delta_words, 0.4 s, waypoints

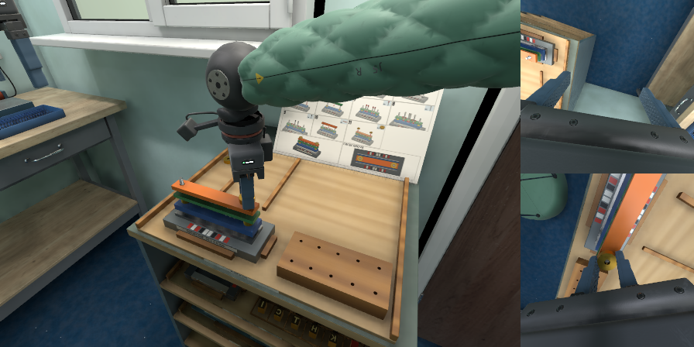R -33 301 369, 0 100 0, -18 0 98, 27. L -430 106 473, 0 100 0, -93 0 37, 110. Base. Camera 431, -2 56 83, 100 3 0

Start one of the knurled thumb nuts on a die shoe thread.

R right 0 cw 48 close 8 L right 1 tipaway 0 B500501500
